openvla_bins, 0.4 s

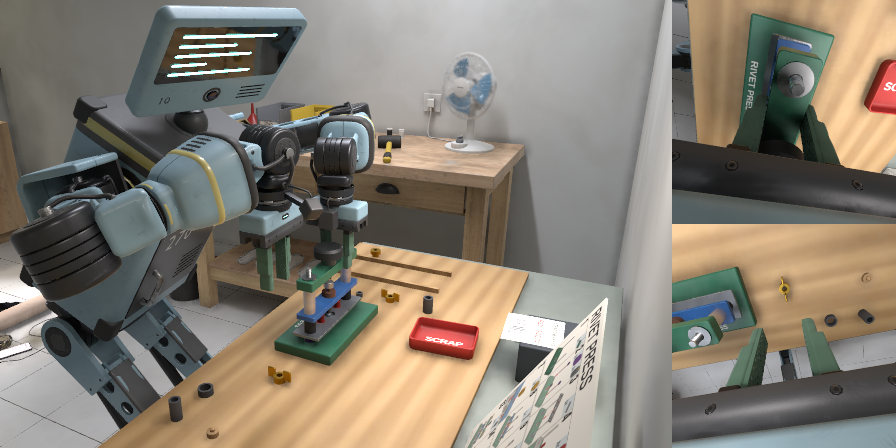R -98 85 902, 1 94 33, -45 30 -84, 37. L 3 71 1108, 2 94 33, 89 13 -43, 34. Base. Camera 1390, -1 -94 -33

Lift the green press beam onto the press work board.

128 128 128 128 128 128 85 127 104 120 128 128 128 2 128 128 128
